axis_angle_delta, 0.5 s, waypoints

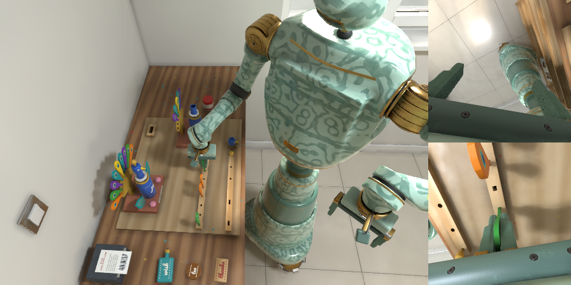R 313 -283 88, 0 0 -100, 66 -75 0, 5. L 291 288 386, 0 0 -100, 0 -100 0, 110. Base. Camera 709 253 1126, -39 -45 -80, -71 70 -5

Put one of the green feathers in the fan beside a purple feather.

right position: -3.1 -4.6 8.6; rotation: 0.63 -0.78 -0.01 7.0; gripper: 0.6
left position: 0.0 0.0 0.0
base: 0.0 0.0 0.0
